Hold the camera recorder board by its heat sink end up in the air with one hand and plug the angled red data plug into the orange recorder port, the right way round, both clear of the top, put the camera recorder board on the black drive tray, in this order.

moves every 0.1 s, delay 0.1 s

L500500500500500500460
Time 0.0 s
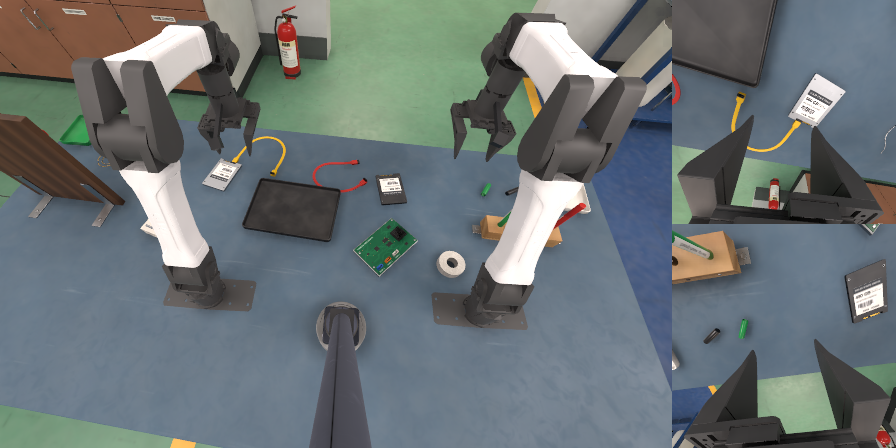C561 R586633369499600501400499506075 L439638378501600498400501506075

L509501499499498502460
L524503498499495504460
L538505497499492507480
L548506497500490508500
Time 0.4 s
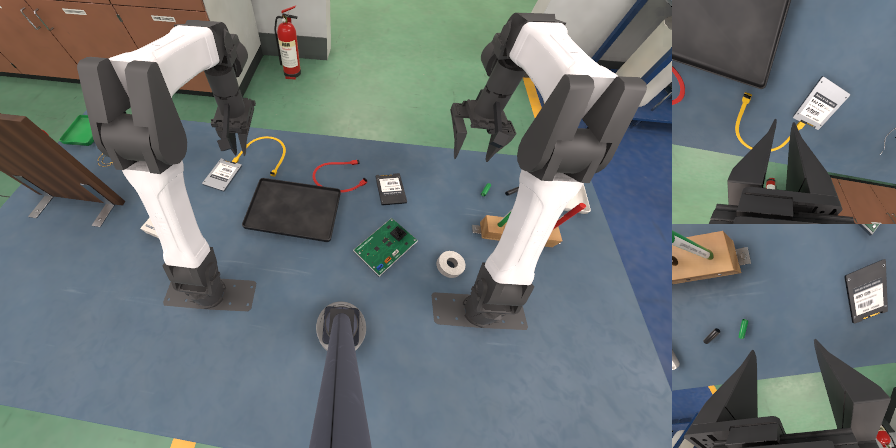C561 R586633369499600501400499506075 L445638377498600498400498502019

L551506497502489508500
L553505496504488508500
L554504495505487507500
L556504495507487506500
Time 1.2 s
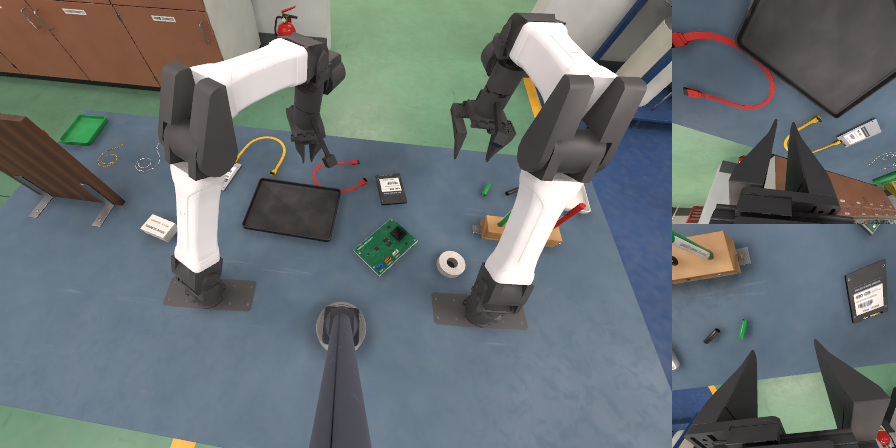C561 R586633369499600502400498506075 L487641374483598510406487469019

L555503498512485500500
L553504497512485499500
L550504496511485498500
L547505496511486497500
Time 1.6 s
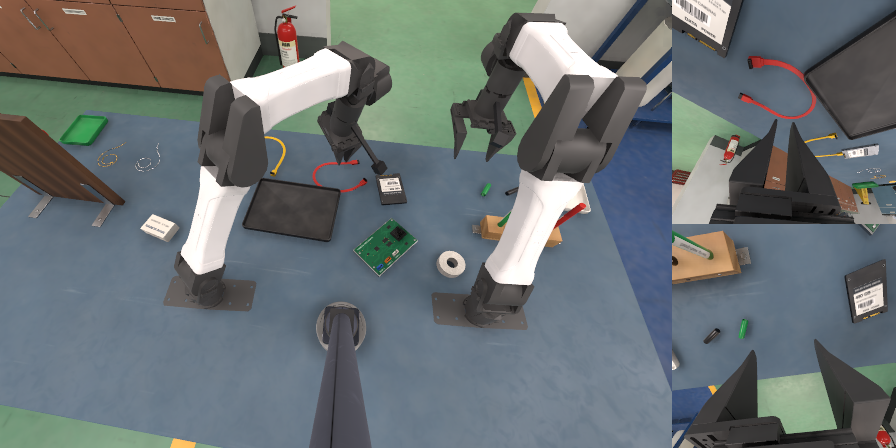C561 R586633369499600502400498506075 L508641373482596523414496449019

L537513498508489498500
L523523501504493501500
L510530503500497503500
L499530504498498505500
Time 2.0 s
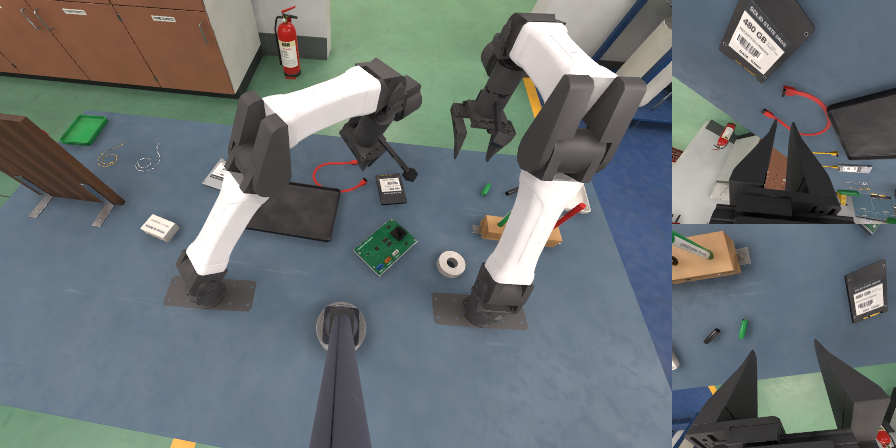C561 R586633369499600502400499506075 L521647373480594528422502438019

L496523503498499504500
hold
hold
L497510502
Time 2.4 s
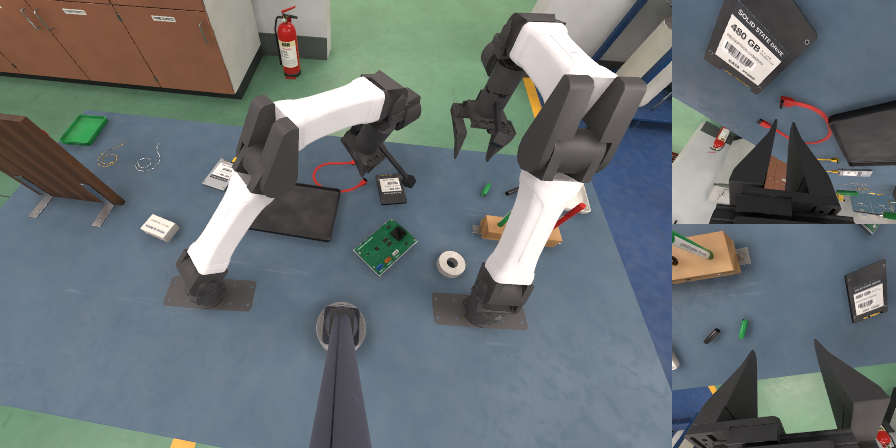C561 R586633369499600502400499506075 L520651373478594527422500438019

L498515503497497501500
L499520503494495501500
L500522503494495500500
L502520503495496500500
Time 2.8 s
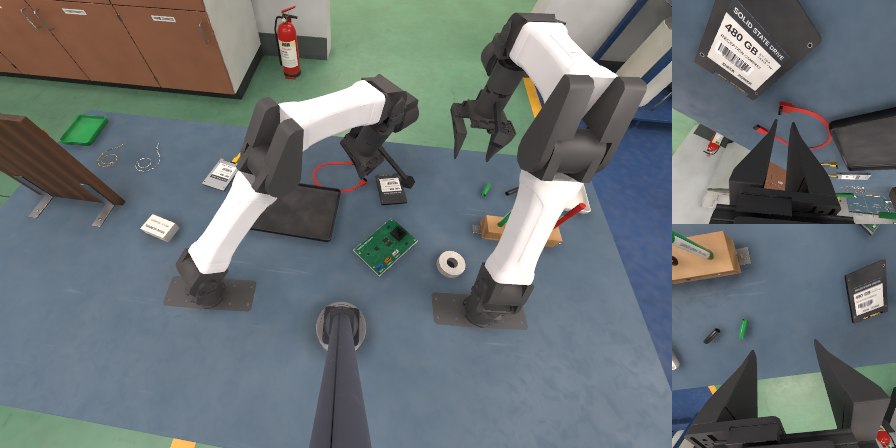C561 R586633369499600502400498506075 L520656373477595521424496435019

L503518503
L503519502
L501515501499498500500
hold
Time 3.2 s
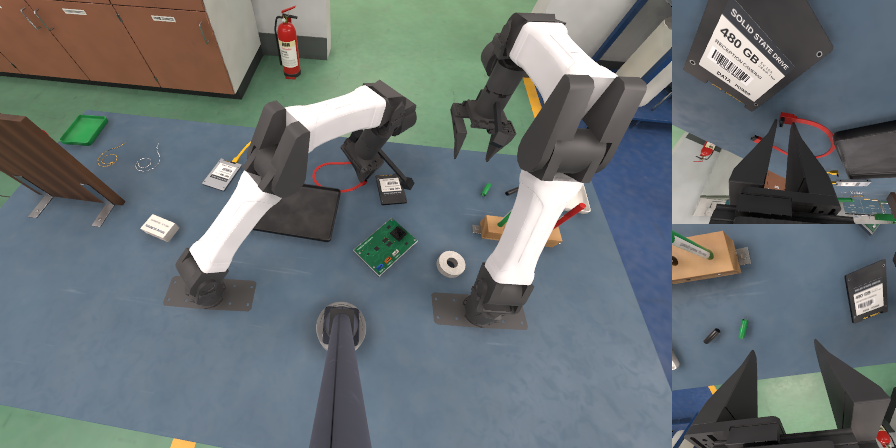C561 R586633369499600502400499506075 L521659374477595519425495434019

hold
R500500500500500500463 L501512501
R499500500501500501500 L501511501
R493498501506499504500 L502511501
R483495502511496508500 L502512502498498500482
R479492503515495510500
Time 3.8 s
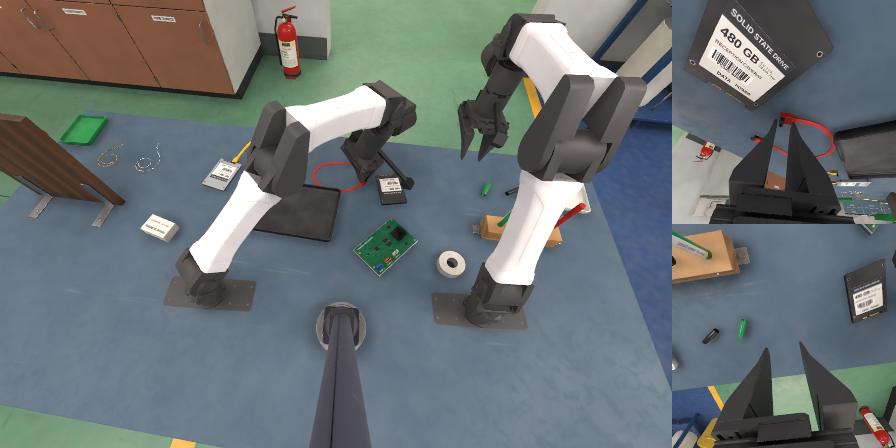C561 R584633370496600505400495505038 L521659374476595519425495434018

R476491505517495511500 L504511502499498499500
R474492505517494512500 L510506504501499497500
R474492505517493512500 L518500508503500495500
R475493505516492512500 L526489514506499491500
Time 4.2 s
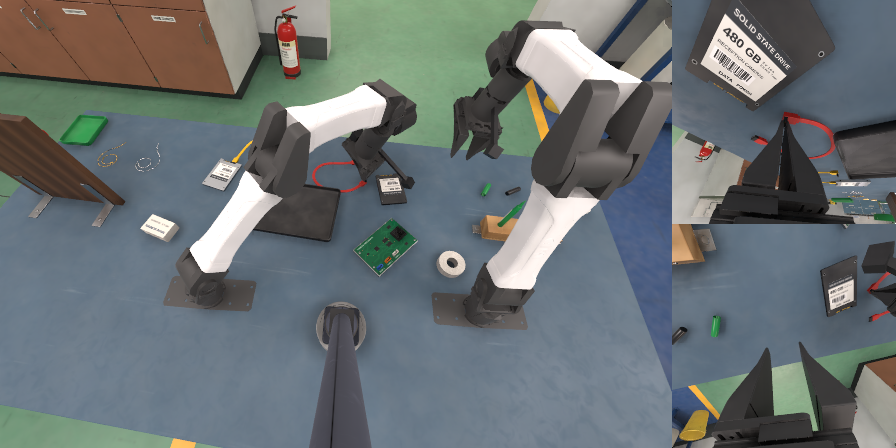C561 R576631371481595523402481497038 L522659375478595520425496434003

R476493504516492512500 L530476517508500488500
R475492504516491511500 L527463519507502484500
R474491505517490511500 L521456520505504481500
R473491505517490511500 L511459514500507481500
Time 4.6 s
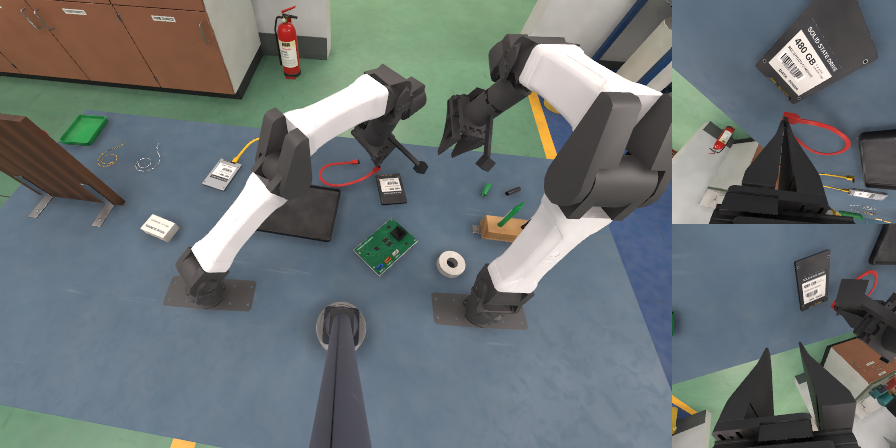C561 R567629373465585538406469484038 L531648382494596529425514435003

R474492504516489511500 L501460511497510481500
R475492503515489511500 L494461510496511481500
R475492503515488511500 L489469506495511483500
R475491501515488510500 L489474503495512484500
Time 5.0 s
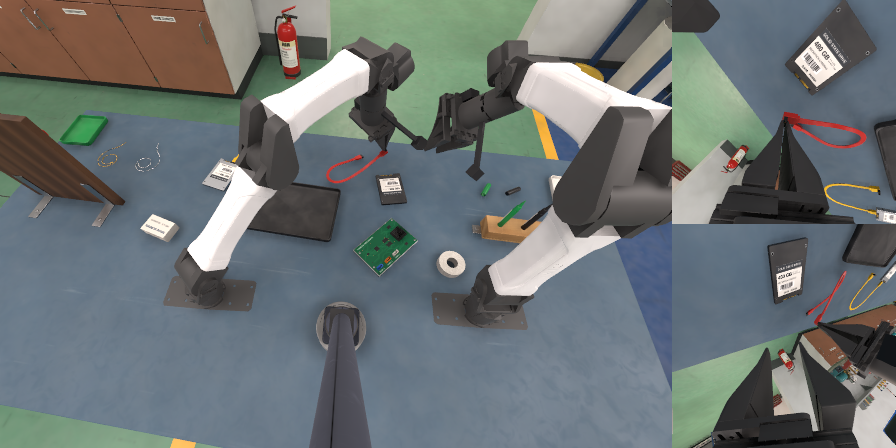C561 R559627375450573547413461468038 L532638385516596523423527442003

R475490501515487510500 L488473501496513484500
R476489501515486510500 L488471501498513484500
R476490501515486510500 L488469502499512483500
R475494500513486509500 L489470502500512483500
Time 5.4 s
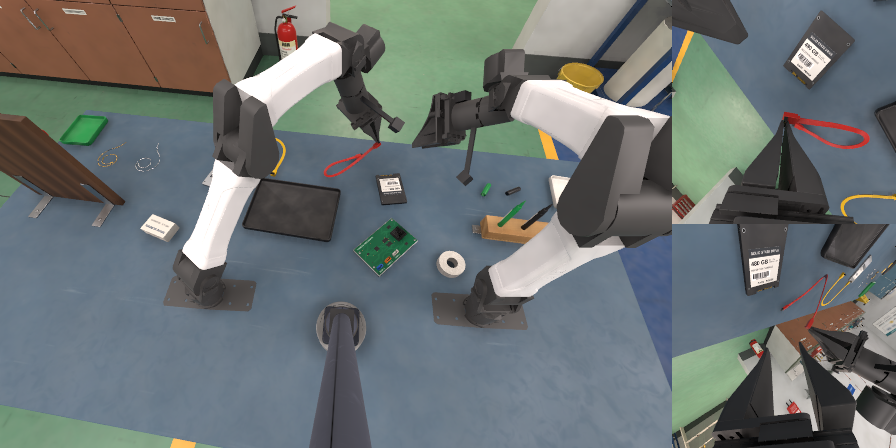C561 R550625376432555549427458446038 L527631386539591510421539453003

R474497500512486509500 L489472501501511482500
R474496500512485509500 L488473500502511482500
R475497501512485508500 L488473500504511483500
R475499500510484507500 L488472501505511482500
